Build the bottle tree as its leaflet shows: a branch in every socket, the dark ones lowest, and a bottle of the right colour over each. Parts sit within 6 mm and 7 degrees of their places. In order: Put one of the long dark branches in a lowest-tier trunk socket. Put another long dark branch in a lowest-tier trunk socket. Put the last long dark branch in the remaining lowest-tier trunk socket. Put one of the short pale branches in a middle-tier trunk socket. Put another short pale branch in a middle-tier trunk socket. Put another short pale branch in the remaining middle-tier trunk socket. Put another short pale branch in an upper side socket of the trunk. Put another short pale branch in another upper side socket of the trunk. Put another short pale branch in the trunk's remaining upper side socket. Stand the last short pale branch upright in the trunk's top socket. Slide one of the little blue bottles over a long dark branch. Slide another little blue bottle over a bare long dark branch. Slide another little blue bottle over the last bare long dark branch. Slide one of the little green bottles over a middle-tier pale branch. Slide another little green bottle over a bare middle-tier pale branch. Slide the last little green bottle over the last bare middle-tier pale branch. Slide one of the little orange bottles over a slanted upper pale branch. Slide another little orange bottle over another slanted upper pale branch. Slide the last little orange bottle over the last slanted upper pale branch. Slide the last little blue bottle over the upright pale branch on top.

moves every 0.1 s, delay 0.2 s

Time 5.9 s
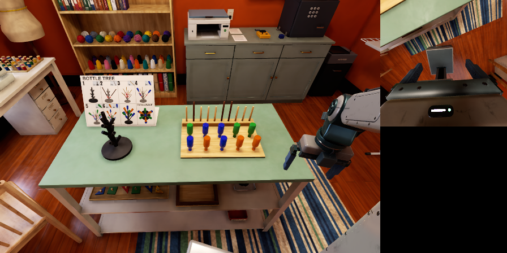C544 R591621329500600500596500472110e554519263 E516544

hold
B500500502
B500500508
B500500517
B500500526
B500500534
B500500541
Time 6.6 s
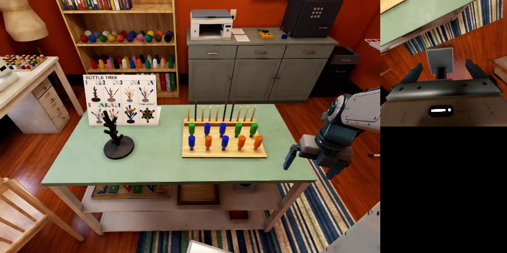C544 R591621329500600500596500472110e554519263 E516544

R499500500 B500500548
B500500554
B501500560
B501500566
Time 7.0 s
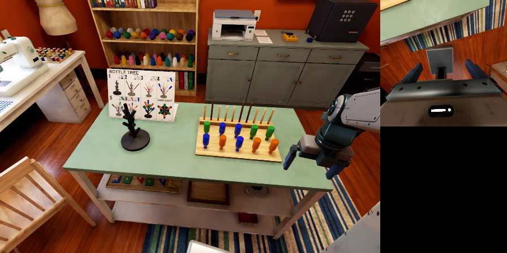C544 R591621329500600500596500472110e554519263 E516544

R500500501 B500500571
B500500575
B500500579
B500500582
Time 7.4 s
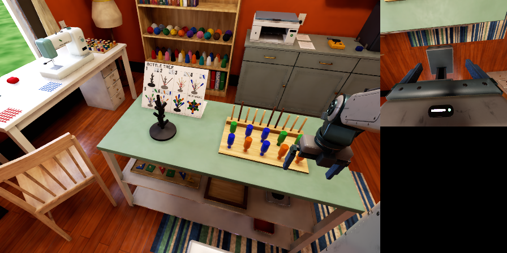C544 R591621329500600500596500472110e554519263 E516544

B500500584
B501500585
B501500586
B500500585
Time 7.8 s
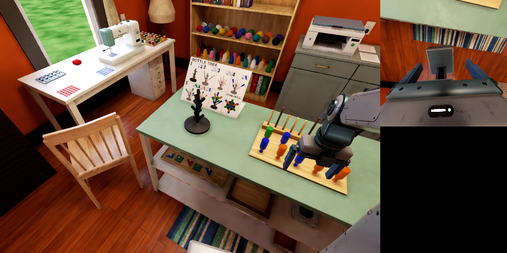C544 R591621329500600500596500472110e554519263 E516544

B500500584
B500500581
R500500500 B501500578
B501500574
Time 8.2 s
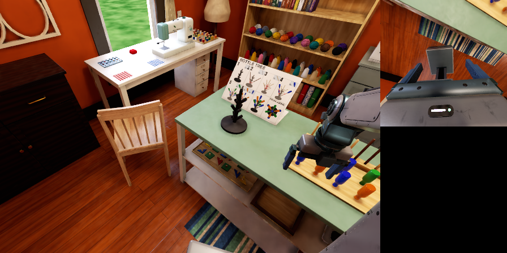C544 R591621329500600500596500472110e554519263 E516544

B500500570
B500500565
B500500559
B500500552
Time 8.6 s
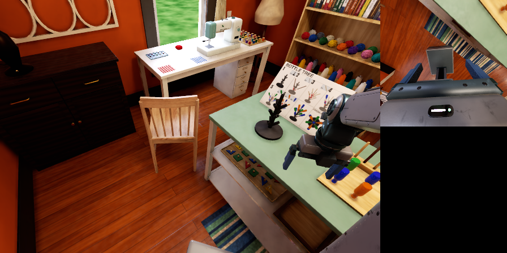C544 R591621329500600500596500472110e554519263 E516544

B500500545
B500500538
R501500500 B500500530
B500500522
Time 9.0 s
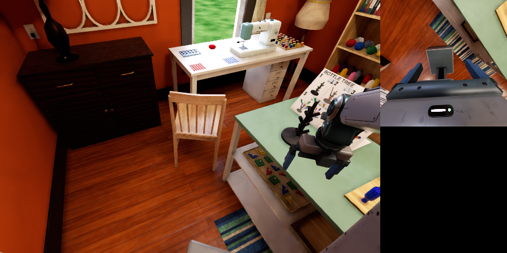C544 R591621329500600500596500472110e554519263 E516544

B500500514
R501500500
B507500504
B519500507
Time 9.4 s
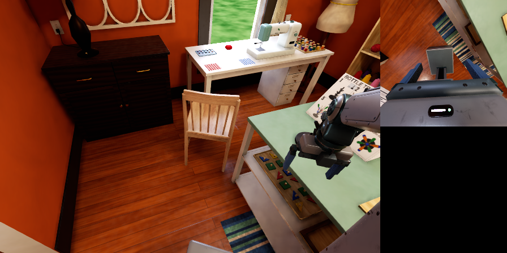C544 R591621329500600500596500472110e554519263 E516544

B533500513
B544501518
B553501523
B560501525
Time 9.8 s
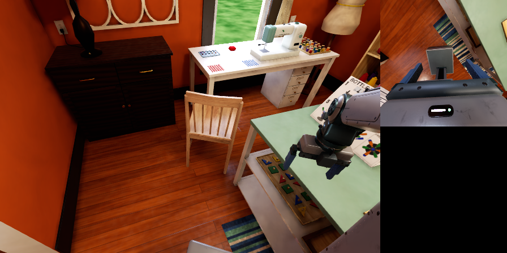C544 R591621329500600500596500472110e554519263 E516544

B563501524
B562501526
R505505505 B557501525
B548501521
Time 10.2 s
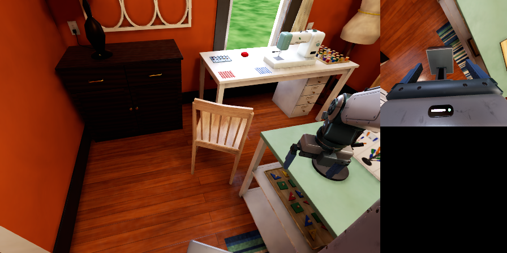C543 R593620331500600500596500472110e558520267 E516544

B538501519
B526501512
hold
B502500494
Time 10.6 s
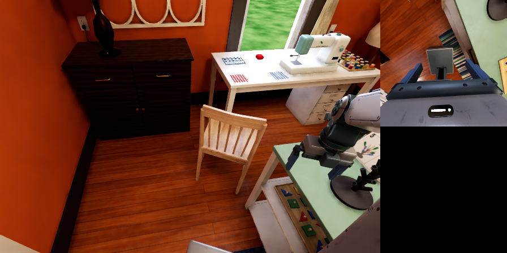C544 R596621328500600499596499472110e562519261 E516544

B501500484
R503501500 B505500473
R504502501 B507500462
B510500454
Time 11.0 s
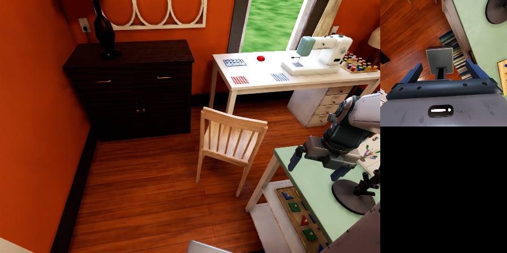C544 R596620328500600500596500472110e561519262 E516544

R502501500 B511500446
B513500438
B515499431
B516499426
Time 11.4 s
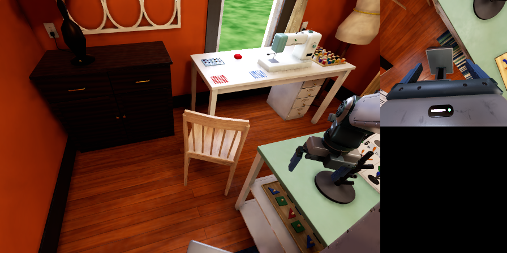C544 R596620328500600500596500472110e561519262 E516544

R502502500 B516499422
B517499419
B518499417
B518499418
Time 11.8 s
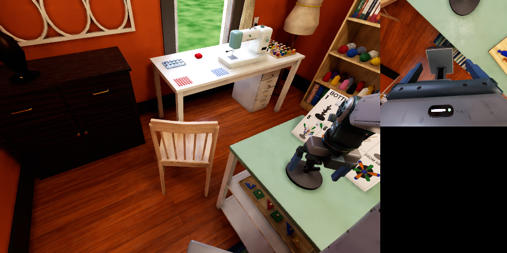C544 R596621327500600500596500472110e561519262 E516544

B517499420
B516498424
B516498426
B516498433
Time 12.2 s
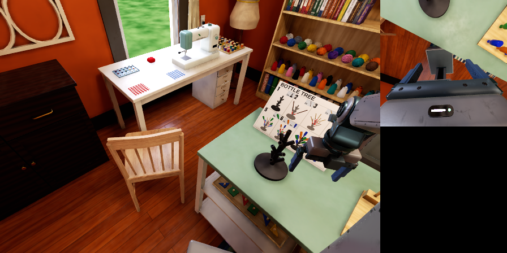C544 R596621327500600500596500472110e561520262 E516544

B515498445
B512498455
R505501499 B509498463
B506498471
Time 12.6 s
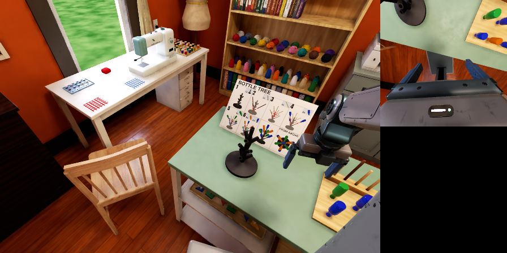C543 R593621332500600500596500472110e558520269 E516544

B504498481
B501498490
R501501501
hold
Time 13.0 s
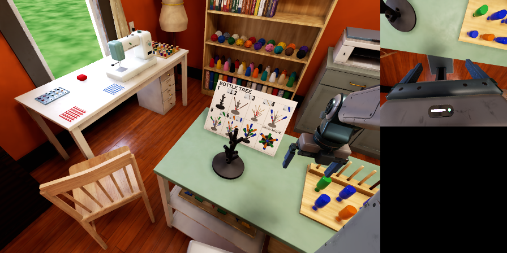C543 R592621333500600500596500472110e557520270 E516544

hold
hold
B500500500 E496500
E477501
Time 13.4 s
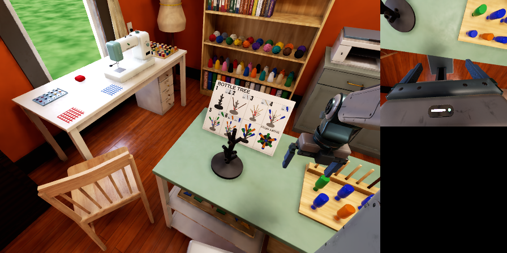C543 R592621333500600500596500472110e557520270 E516544

E446503
E411505
E386507
E376507
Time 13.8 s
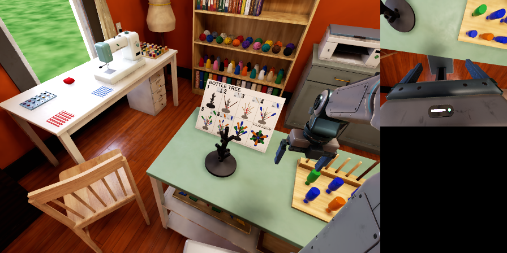C543 R583621340500600500598500480110e553520274 E511544

E384506
E409505
E445503
hold
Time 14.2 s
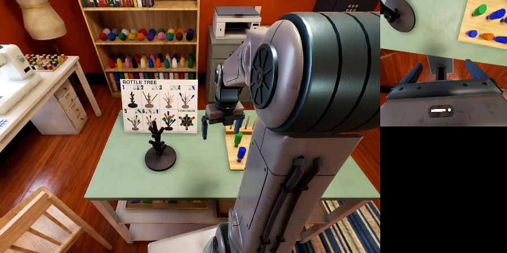C545 R521621365500600500596500529110e526520293 E483545

hold
hold
hold
hold
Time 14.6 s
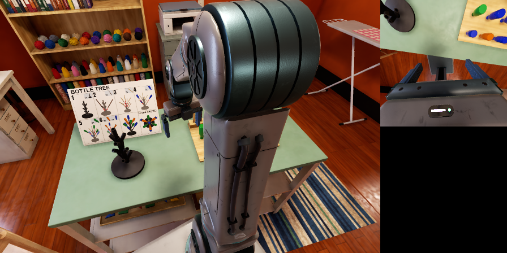C545 R496620366500600500589500546110e514520296 E472546

hold
R501493510501501500460
R504484522502501501460
R508481537503503501460
R511482548505505502460
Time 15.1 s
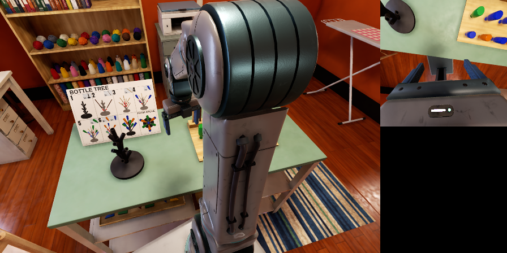C545 R496618369500600501589500546087e514520297 E472546

R513487554506505502467
R514492556506505502500
R514499557506505502500
R514506557507506502500
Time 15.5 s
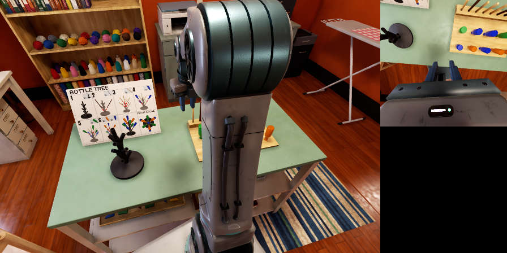C545 R501611389497600508592499540029e513521305 E472546

R514514556507506502500
R513520554507505502500
R513527551507505502500
R512532548507506502500
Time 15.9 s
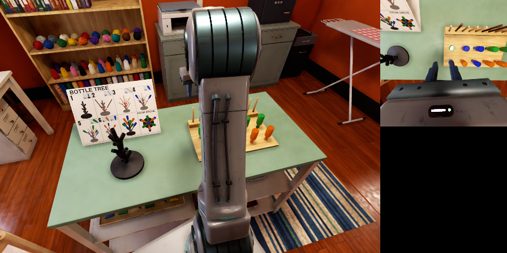C545 R507613412495598517595499532029e512527321 E472546

R512536545507506502500
R510539543507505502500
R509537536506505502500
R506532529505504501500
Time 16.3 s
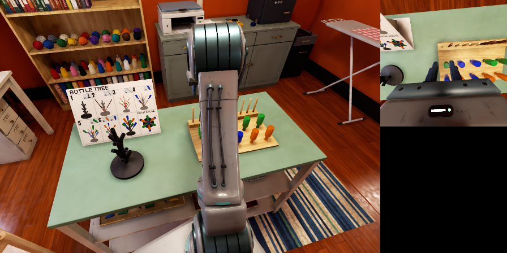C545 R512627432494596527597500524029e513536337 E472546

R503525520504502501500
R501518512
R500510506501501500500
R499505503
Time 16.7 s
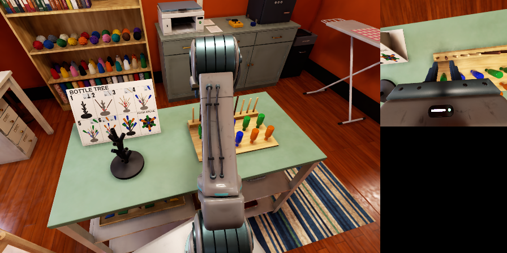C546 R514639443493594533598500520029e514545348 E472546

hold
hold
hold
hold
R499502502
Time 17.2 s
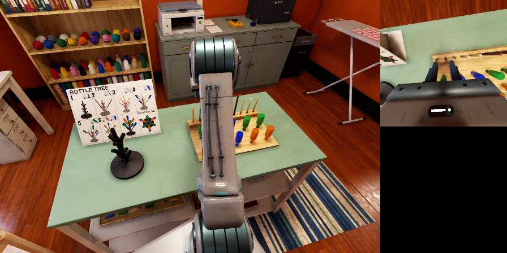C545 R514640443494594533598500519029e514547349 E472546

R499502503
hold
R499502502
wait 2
R503515504500500501500
R506528506
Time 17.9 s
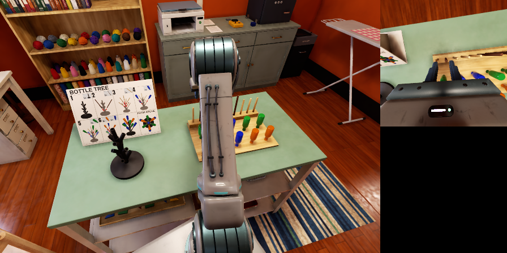C545 R514640444494594533598500519029e514547350 E472546

R504533508
R500529507
R498524505
R499519504
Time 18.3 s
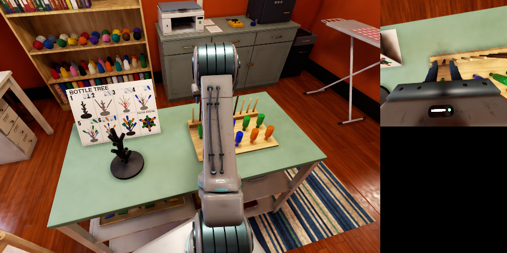C546 R516651446493594533598501519029e515551354 E472546

R499513504
R499509502500499500472
R499506502
hold
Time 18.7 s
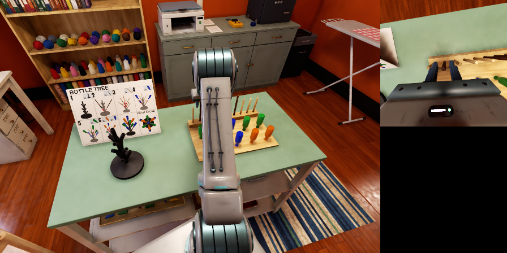C545 R515657447493594533598501519026e515556357 E472546

hold
R499494502
R500483502
R500470502
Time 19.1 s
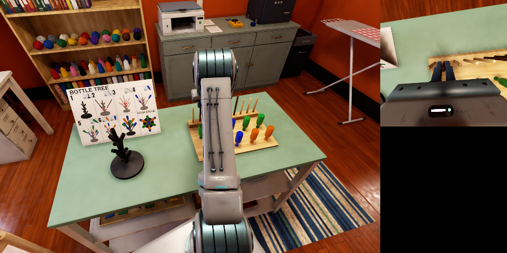C545 R515658447493594533598501520009e516556358 E472546

R499464500499501501500
R494463493497501502500
R487465484496502504500
R478469475493504506500
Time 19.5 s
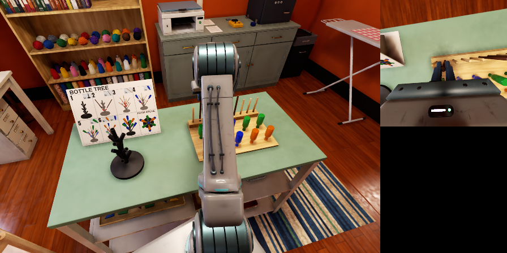C545 R515644446492594533598502519009e515551354 E472546

R471473470491504508500
R465480468490504509500
R460485468490504509500
R456491469490504508500
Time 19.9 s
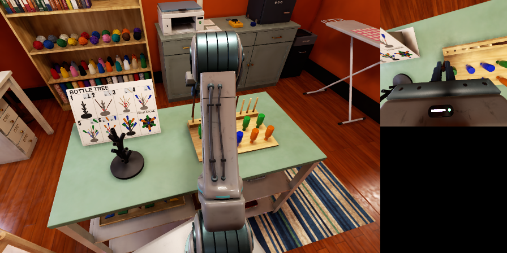C545 R505631435484596524598513513009e514542345 E472546

R454497471490505509500
R454503472491505509500
R453508473491504509500
R453511475490504509500
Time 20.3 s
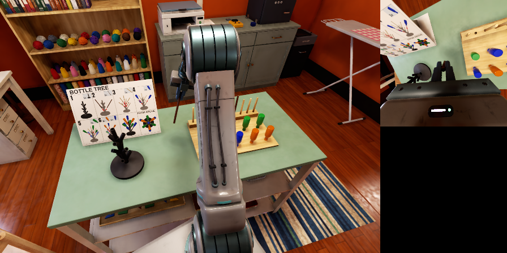C545 R487627421473596512596527504009e511537338 E472546

R453515476490505509500
R455519476491505509500
R457521476491504508500
R464522479492504507500
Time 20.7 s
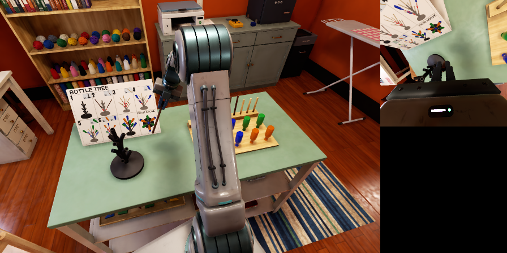C546 R467632409461592501592539493009e507537337 E472546

R471521484494503506500
R481517489496502505500
R489513493
R495508497499500501500
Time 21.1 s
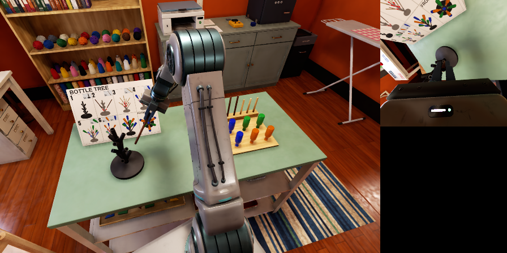C545 R453640401453588494587546484009e504539340 E472546

R498504500499500500500
hold
hold
R498505499500500500507
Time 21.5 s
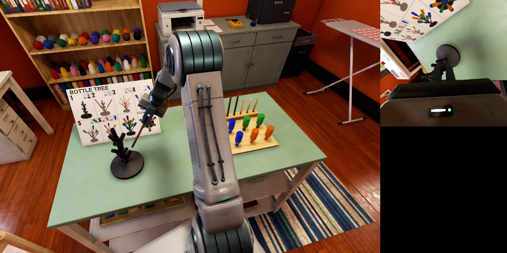C545 R451643399451587493587547482009e503541341 E472546

R496509498
R495510497
R495509498
R496507499
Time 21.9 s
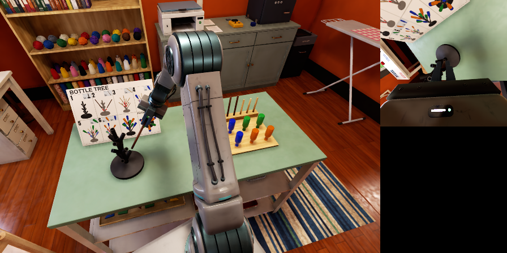C545 R450645398451587493587547482009e503541342 E472546

R497505500
R498504500
R498503500
R498503500
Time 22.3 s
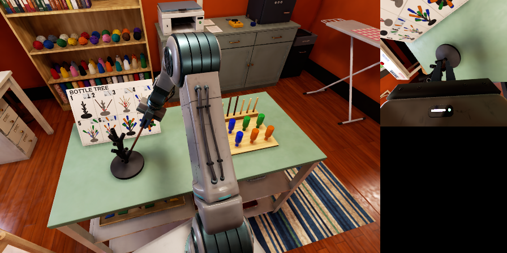C545 R449647397451587493587547482009e502542342 E472546

R497505500
R494509498
R492513495
R491514494
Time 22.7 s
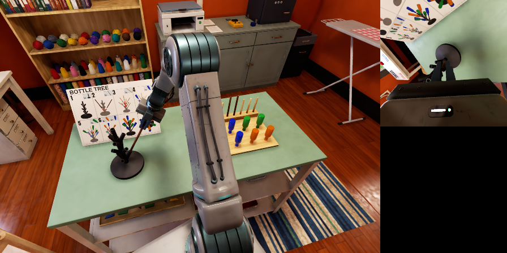C545 R448648396451587493586547482009e502542343 E472546

R491513495
R494509497
hold
hold
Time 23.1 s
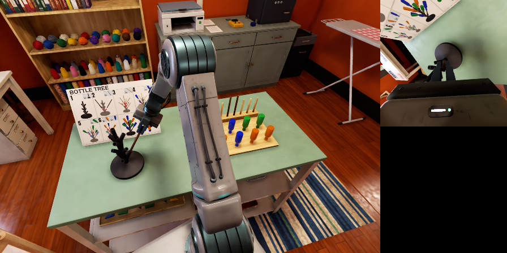C545 R444653394451587493587547482009e500544344 E472546

R499502501500500500515
hold
hold
hold
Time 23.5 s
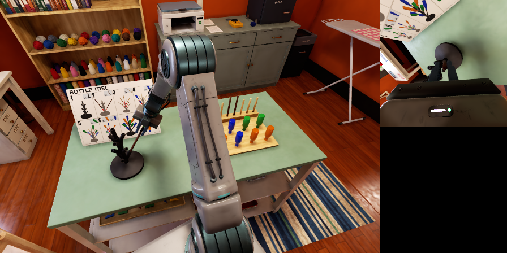C545 R444654393451587493586547482025e500544344 E472546

R502497503
R507489505
R512481508
R515476509
R522477512501499500504
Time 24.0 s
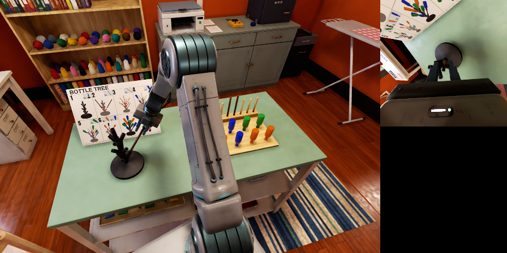C545 R446651394451587493586547482024e501543343 E472546

R532484516502498499500
R542490521504497497500
R548494523507496496500
R551495524509495495500
